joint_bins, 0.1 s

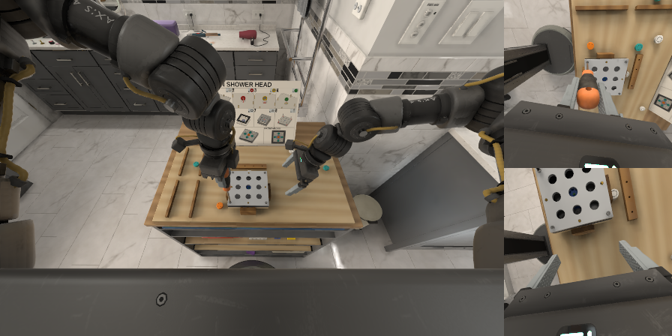R joints 98 36 -116 120 -44 -1 81, 449 -129 131, 1 42 -91, 100 -1 0, 110. L joints 121 9 -110 128 -60 15 -77, 378 79 244, 0 0 -100, 97 -24 0, 33. Torso joints 822. Base. Head 0 54. Camera 123 0 648, 58 0 -81, 0 -100 0

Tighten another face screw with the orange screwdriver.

128 128 128 128 128 128 128 254 128 128 128 128 128 128 116 0 128 128 128 128 128 128
